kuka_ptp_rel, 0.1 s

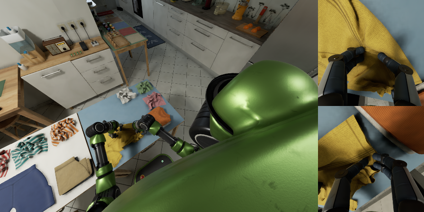R joints -21 -17 121 14 -66 158, 383 -80 839, 0 0 -100, -75 -67 0, 9, tips 0 -14 146, 12 12 146, -12 12 146. L joints -13 1 104 34 -81 124, 480 66 839, 1 -1 -100, 33 -94 1, 30, tips 0 24 146, 12 -23 146, -12 -23 147. Torso joints 645. Base. Camera 88 -40 1637, 43 -31 -85, -58 -82 0

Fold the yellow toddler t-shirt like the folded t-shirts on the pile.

R: PTP_REL {A1 -0.17, A2 -0.81, A3 0.58, A4 -0.09, A5 0.26, A6 0.12}
R: GRIP(0.0)
L: GRIP(30.9)
L: SET_middle({middle_x 0.0, middle_y 0.2, middle_z -1.1})
